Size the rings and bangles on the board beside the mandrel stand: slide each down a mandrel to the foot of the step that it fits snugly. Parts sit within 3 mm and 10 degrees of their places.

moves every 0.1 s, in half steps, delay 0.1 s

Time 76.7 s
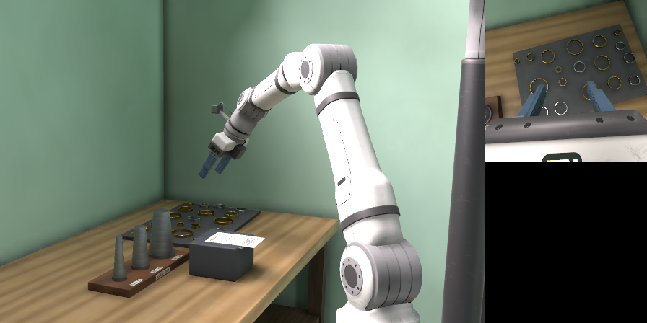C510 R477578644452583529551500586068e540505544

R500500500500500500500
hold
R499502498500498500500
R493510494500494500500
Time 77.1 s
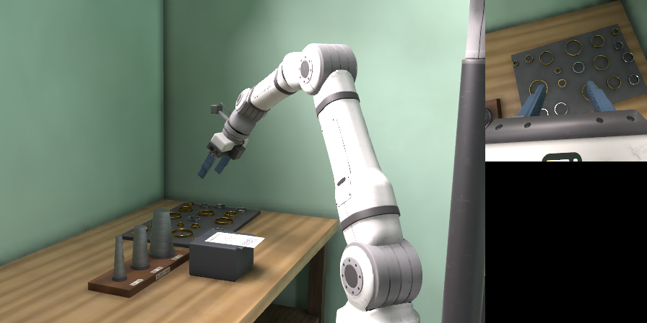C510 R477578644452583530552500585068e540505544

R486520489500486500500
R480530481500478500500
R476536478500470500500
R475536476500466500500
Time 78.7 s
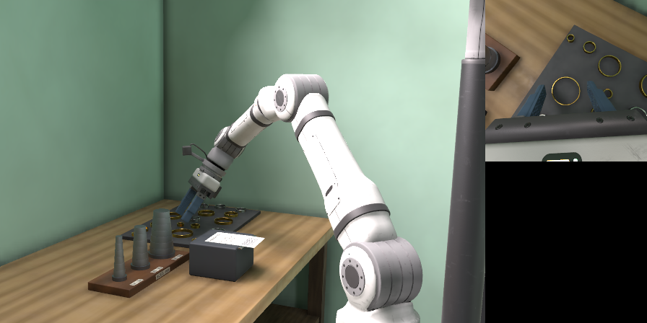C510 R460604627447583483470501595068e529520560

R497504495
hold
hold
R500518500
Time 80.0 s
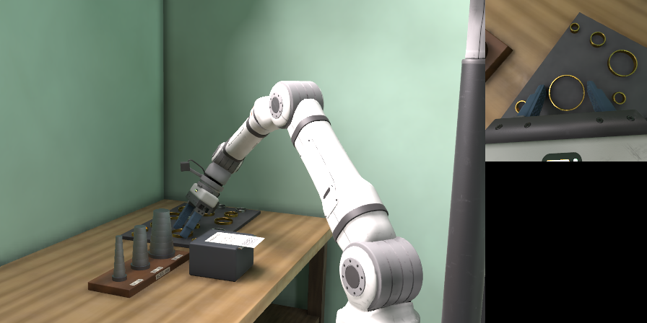C510 R458615626447583481467501594068e527524563

hold
R500500500500500500492
hold
hold
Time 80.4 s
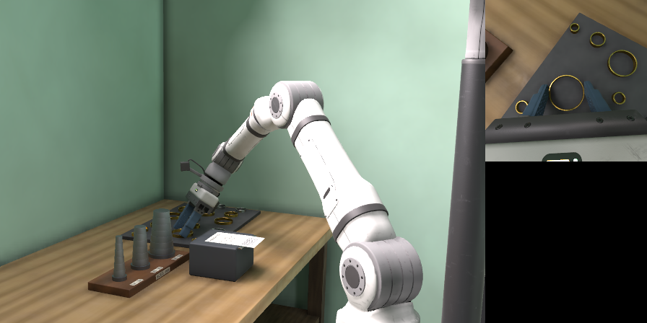C510 R458614626447583481467501594059e527524563

hold
R500500500500500500492
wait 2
R500480498
R500458492
R497430477
R495414460500500498500
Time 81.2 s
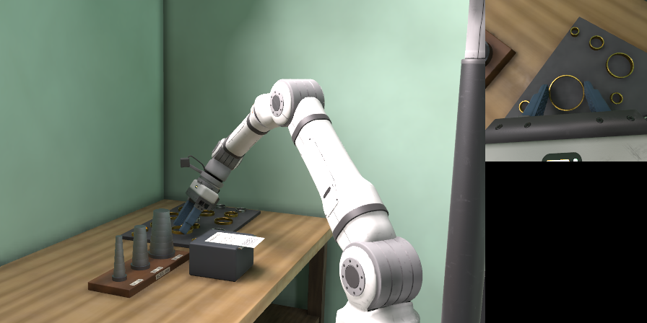C510 R458611625447583481467501594058e528522561

R492408445501498496500
R491412434501498496500
R489420424501500496500
R487428415501500496500
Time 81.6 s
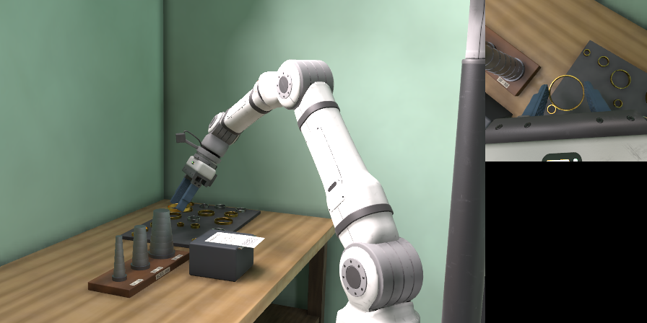C510 R457593615449584481467500594058e530512549

R486436409501498496500
R487448405501498496500
R486460402501500496500
R486474402499500496500
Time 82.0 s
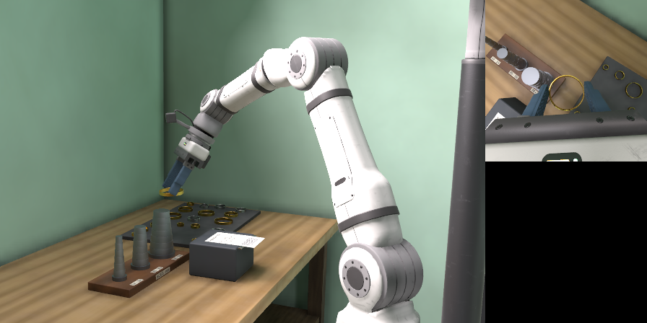C510 R455579596452586483466500594058e534502533

R489490424
R492500447
R496502474
hold
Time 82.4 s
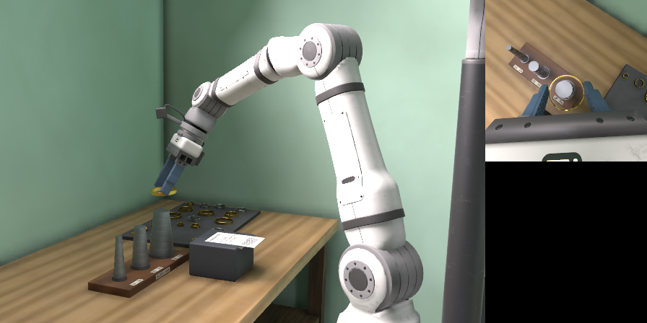C510 R453576581453587483467501594058e538497522

hold
R502500500
R500502498
R498516500
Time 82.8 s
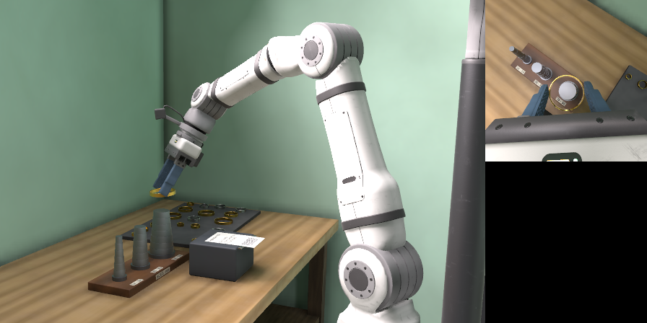C510 R452576579453587482466501594058e538497522

R496532501
R496552501
R498566500
R500572500
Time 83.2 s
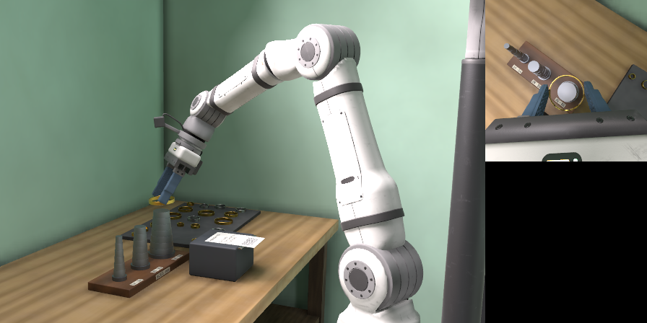C510 R452583579453587482466501594058e536498524

R502572500
R502570500
R500564498
R500550500
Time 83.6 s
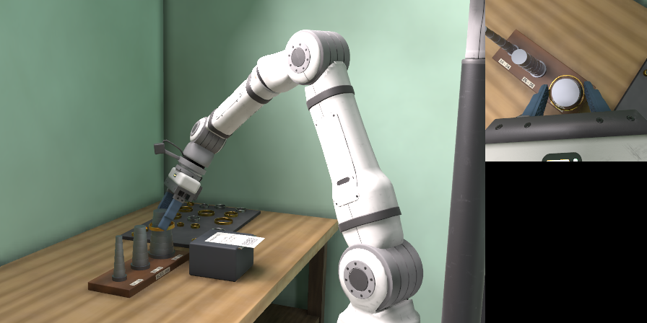C510 R452598579453587482466501594058e532500528

R500536500
R500522500
R500514498
R502510500500500502500
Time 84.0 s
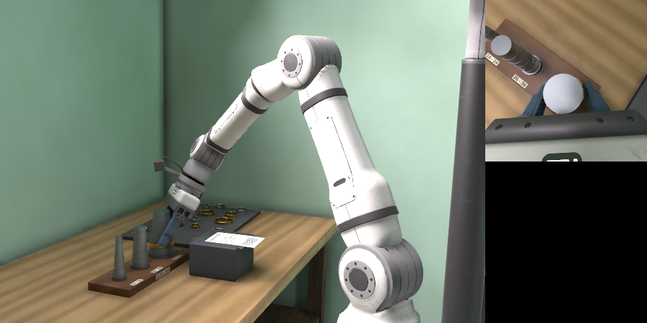C510 R452606579453586482466501594058e530502531

R504510501499500504500
R502510500497500505500
R502508500497500505500
R502508500499500506500
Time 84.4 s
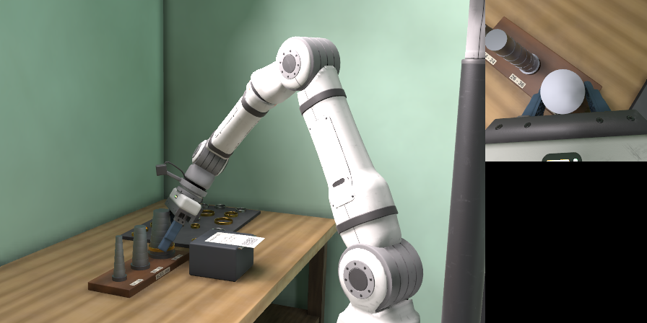C510 R452609579451585482466501594058e529503533

R502512500499500504500
hold
hold
R502500499500500500500
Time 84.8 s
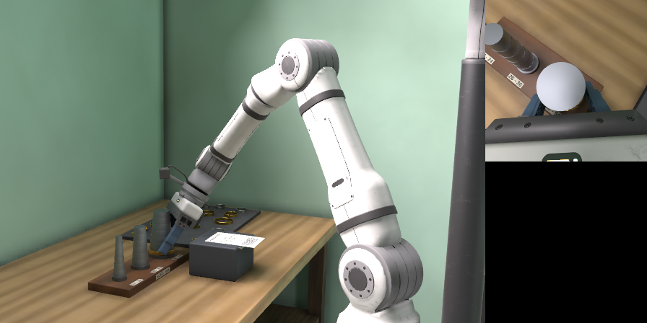C510 R452610579448583481466501594058e529504534

hold
hold
R500500500500500500510
R500500500500500500507
hold
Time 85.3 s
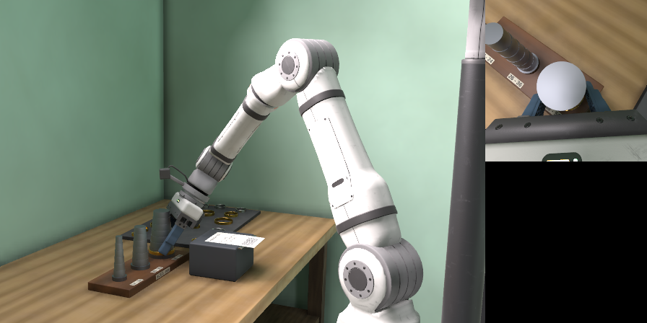C510 R452610579447583481466501594058e529504534

hold
R500496498
R500478498
R500456500
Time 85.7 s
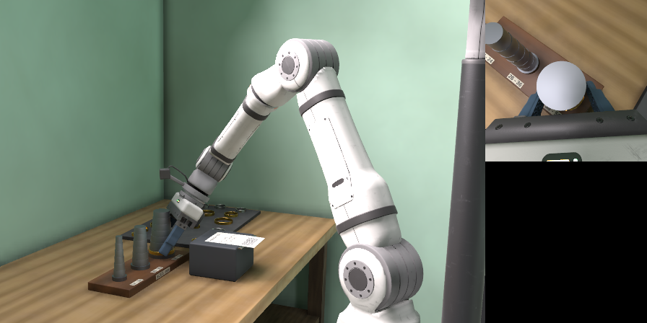C510 R452610579448583481466501594065e529504534

R502428500
R501408502
R501396506
R500400516
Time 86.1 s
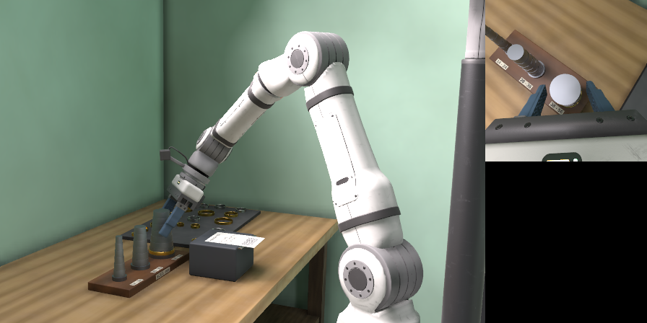C510 R452600579448583481466501594065e534500528

R499430551
R496466587500502500500
R493498609498510500500
R493510609500516500500
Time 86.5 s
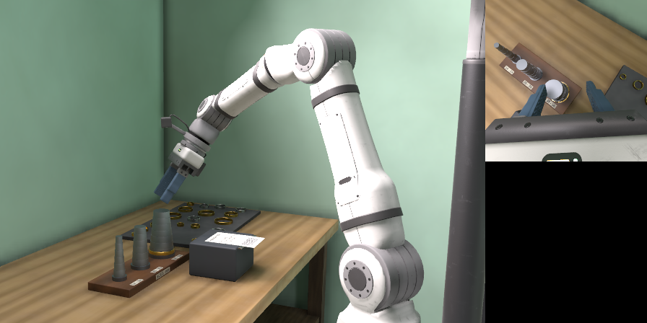C510 R452582588448583481467501594065e535500530

R496516606500518500500
R496520608502520500500
R494526607502522500500
R494526605502524500500
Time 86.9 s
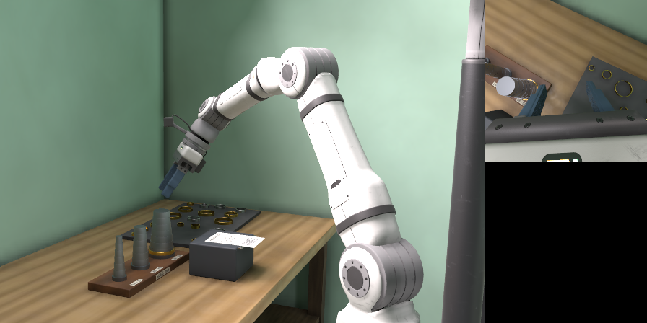C510 R450585611446583487479501598065e530508544

R496530606500526500500
R496532606500526502500
R495534603501526502500
R497536604502526500500
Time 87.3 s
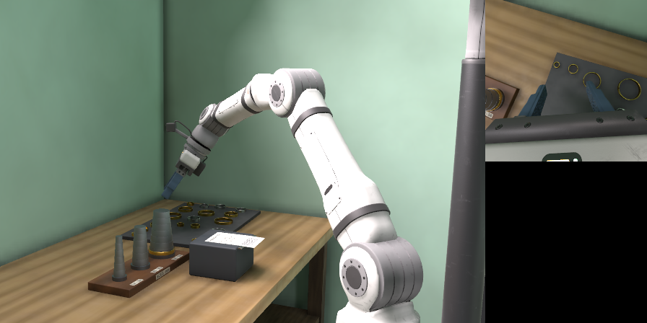C510 R449591633445583496496502600065e526519557

R497538604502524500500
R495540601502522500500
R494540597502520500500
R495540591502518500500
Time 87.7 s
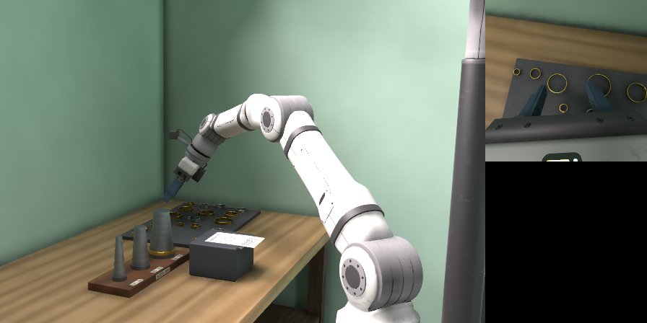C510 R447598655445583506513501599065e523534569

R496534573502512500500
R497524549500508500500
R499510524
hold
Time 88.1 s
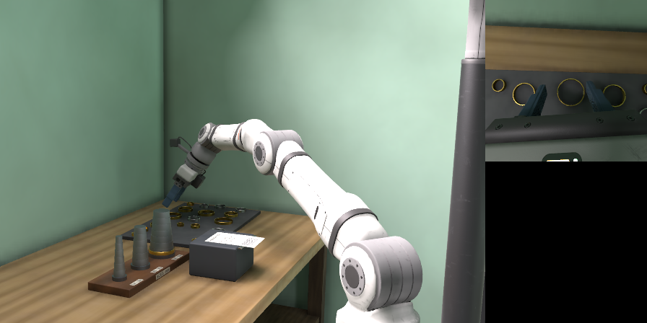C510 R446605670446584511522501598065e520554580

hold
hold
hold
R500518498
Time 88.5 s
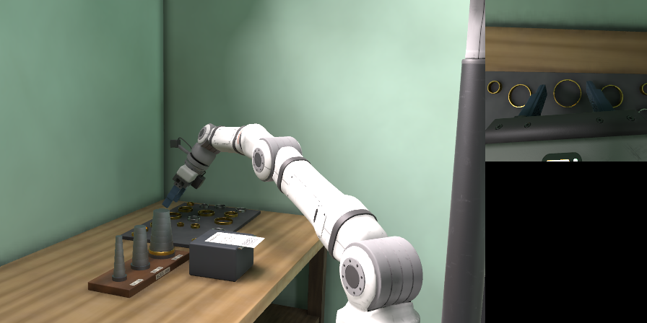C510 R446606671446584512523501597065e519556580

R502536499501500502500
R502542499
R502534500
R500520500
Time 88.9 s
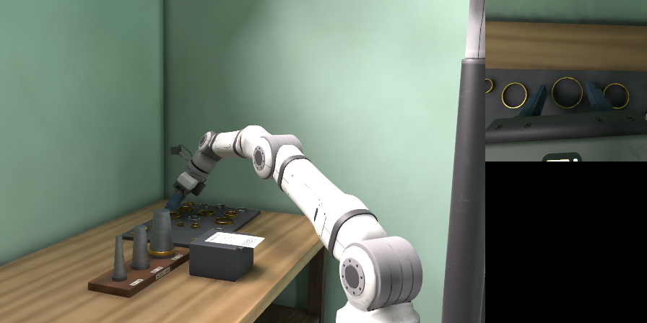C510 R447612670445583512522501597065e520555580

hold
hold
R500498500500500500492
R500500500
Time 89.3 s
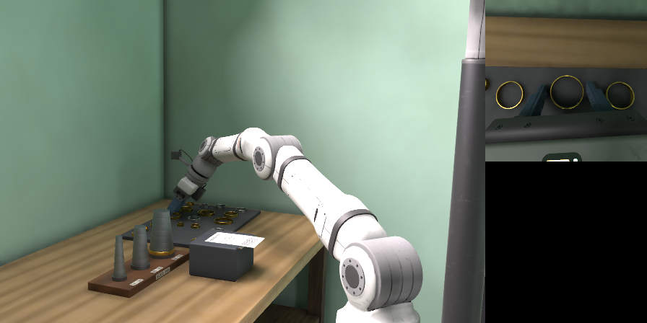C510 R447614670445583512523500597065e520555580

hold
hold
R502500500500500500492
hold
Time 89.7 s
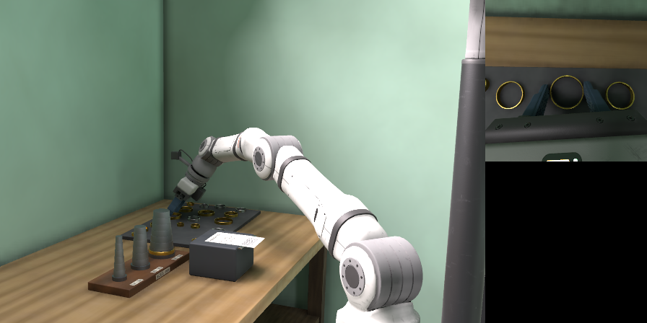C510 R446614670445583512523501597056e520555580

hold
hold
R500500500500500500492
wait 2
R499482496
R501464488
R501442467500498500500
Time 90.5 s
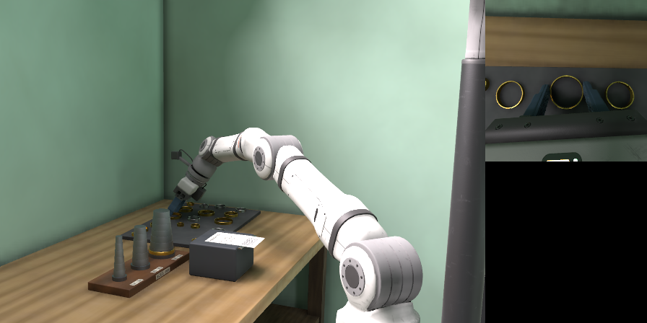C510 R447614670445583512523501597055e520555580

R502432447499496498500
R502430429499492498500
R502438418499486498500
R504446413499484498500
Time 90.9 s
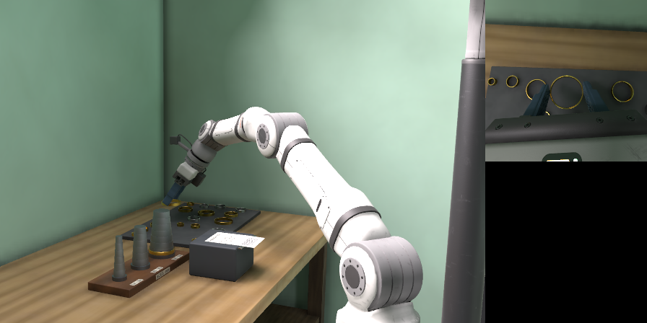C510 R447601661446583510520501598055e522539572

R504452411499482498500
R503456406499480498500
R504460404499478498500
R502464404499478496500
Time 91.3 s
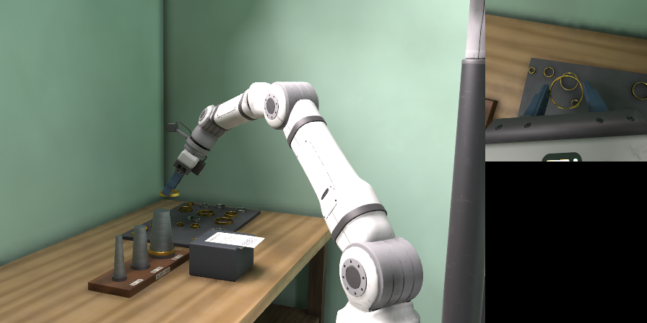C510 R448590642446584504507501600055e525523560

R504468402499478496500
R504474400499478498500
R504476400500478498500
R503478400501478496500
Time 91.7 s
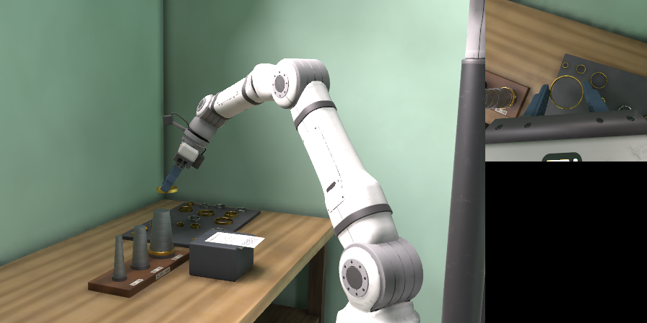C510 R449584624448585496494501600055e528511548

R503482398499478496500
R503488398499480498500
R504492400499482498500
R504496402499484498500
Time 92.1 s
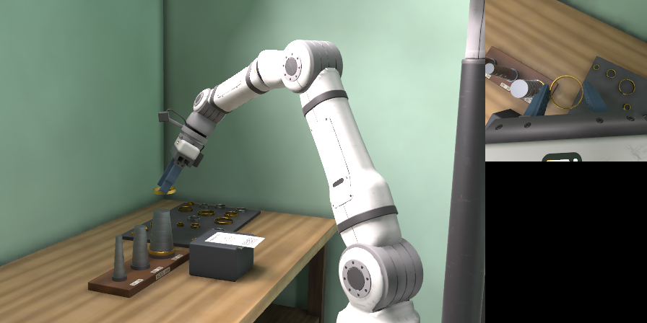C510 R450580600450586488477500597055e532503535

R505500409500486498500
R502502429500488498500
R501502451
R501502478
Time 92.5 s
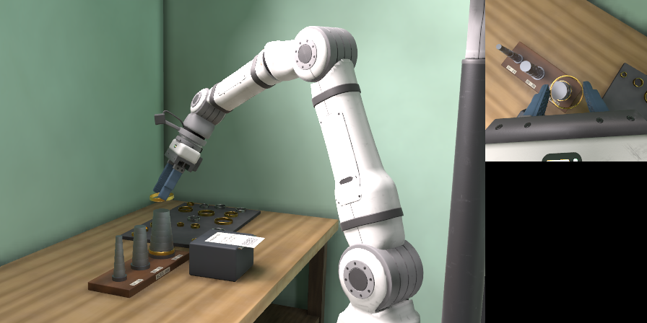C510 R451580582453587484467500595055e536498525

hold
hold
hold
R500516498
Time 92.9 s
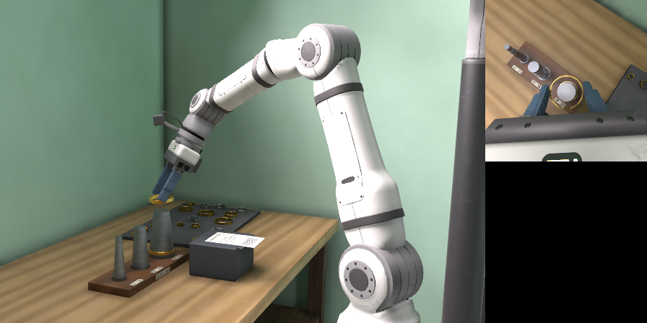C510 R452580579454587483467501594055e537498523

R503534497500498500500
R502556499
R500566500
R500570500
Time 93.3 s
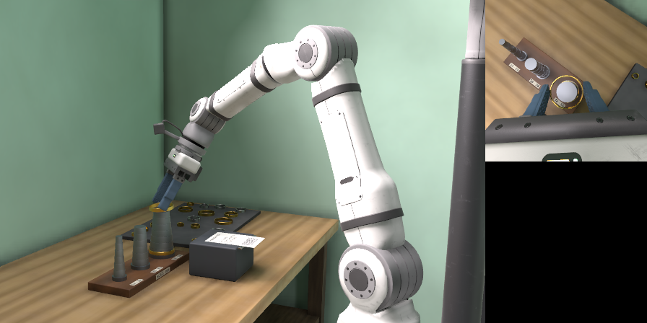C510 R452587579454587482466501594055e535498525

R500566500
R500552500
R500536500
R500522498
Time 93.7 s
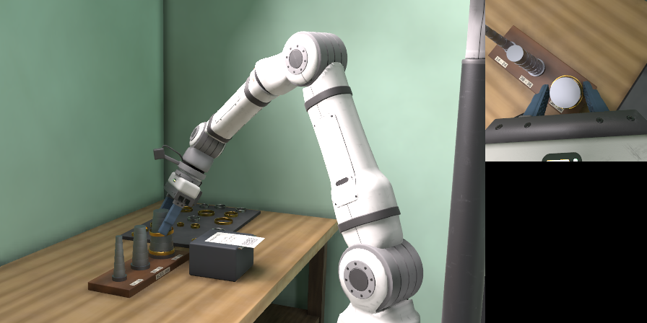C510 R452600579454587482466501594055e532501529

R502516499
R502510500500500502500
R502508500499500506500
R502508500496500507500
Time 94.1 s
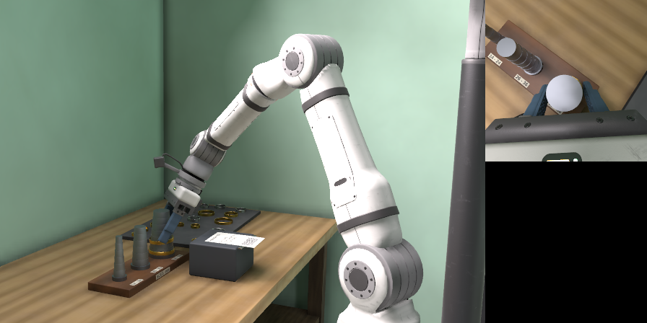C510 R452604579453587482466501594055e531502530

R502510500496500507500
R500510500497500505500
R500510500499500504500
hold
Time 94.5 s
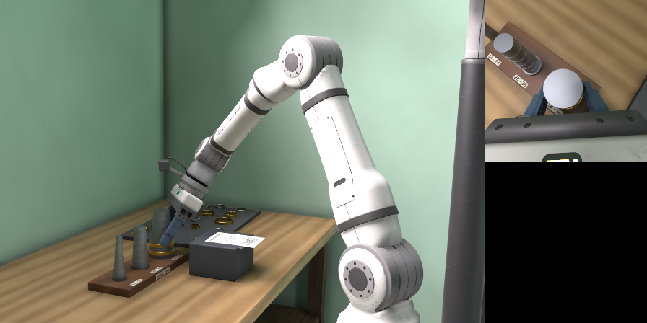C510 R452606579449584480466501594055e531502532

R500502500500500502500
hold
hold
R500502500500500500510
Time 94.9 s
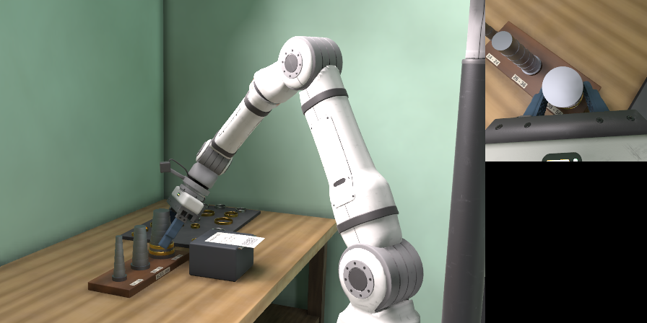C510 R452607579447583480466501594055e531503533

R500502500500500500507
hold
R500500500
R500494500
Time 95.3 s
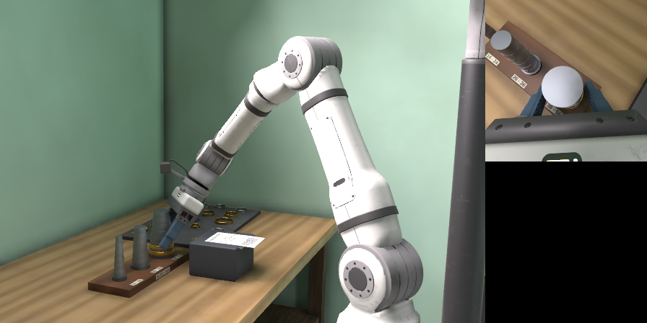C510 R452607579448583480466501594062e530503533

R500478500
R500458500
R500428498
R501406502
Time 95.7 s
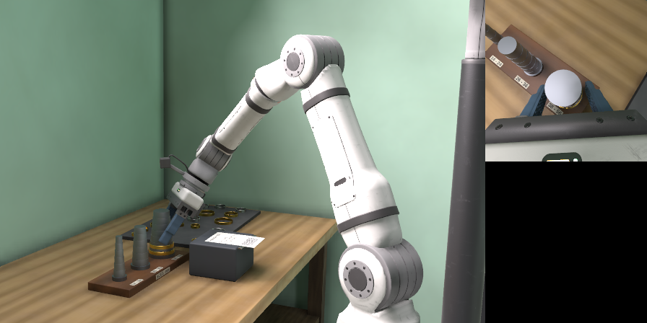C510 R452603579448583480466501594062e532502531

R509402516
R516416537
R528448566
R537482587
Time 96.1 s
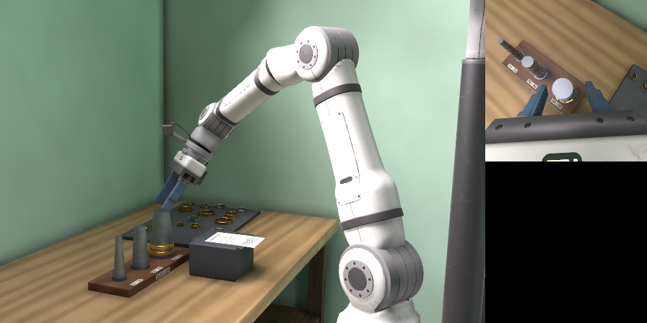C510 R454584582448583480466501594062e537498526

R545508601
R545518601500502500500
R543524600
R543528600
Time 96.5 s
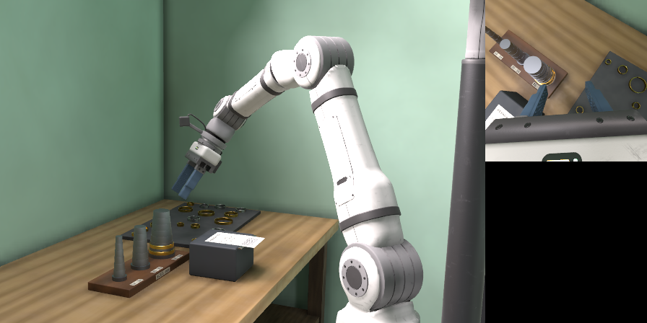C510 R462583602448583480466501594062e537503537

R543530598
R542532596500502500500
R542536596
R542538596
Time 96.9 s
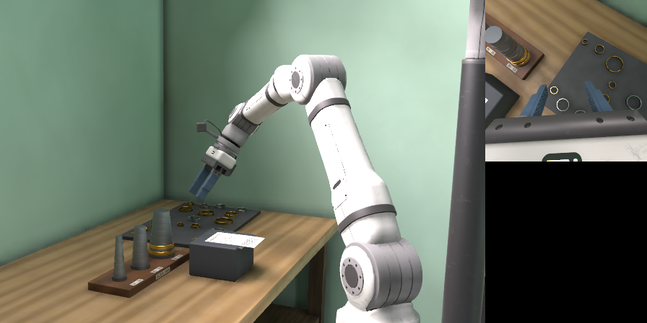C510 R470589623447583480467501594062e536512553

R542540596
R540542593
R539544591500502500500
R536542582
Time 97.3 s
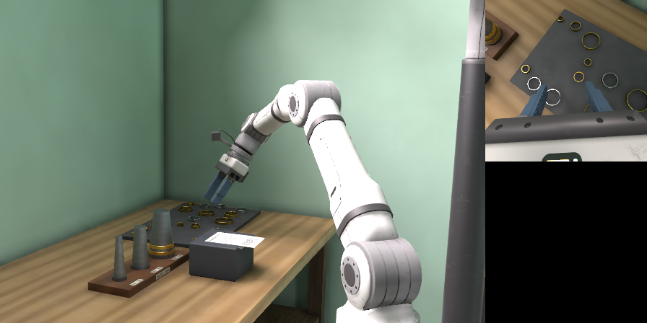C510 R479597643447583480467502594062e538526568

R528536564
R519526543
R509512523
hold
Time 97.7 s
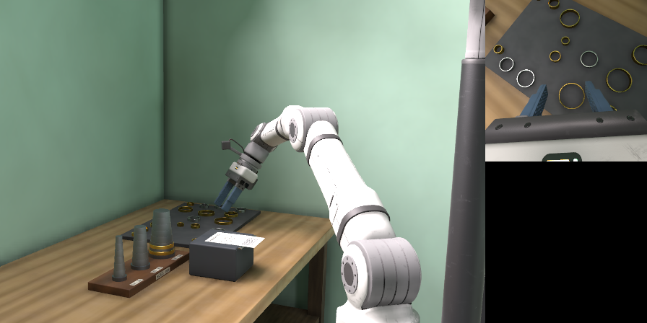C510 R484605657447583480468502595062e539540580

hold
hold
R500520502
R501538502502500500500
